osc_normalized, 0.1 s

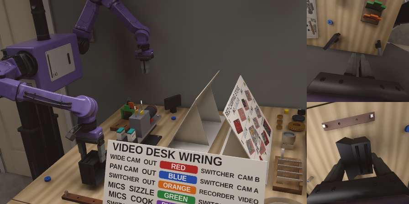R 504 -371 126, 0 0 -100, -100 -1 0, 73. L 428 340 253, 0 0 -100, -100 1 0, 13. Base. Camera 1159 -1229 755, -38 85 -37, 92 38 -8

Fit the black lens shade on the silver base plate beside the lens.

[0.000, 0.000, 0.000, 0.000, 0.000, 0.000, -0.34, 0.000, 0.000, 0.000, 0.000, 0.000, 0.000, 0.73, 0.106, 0.000, 0.000]
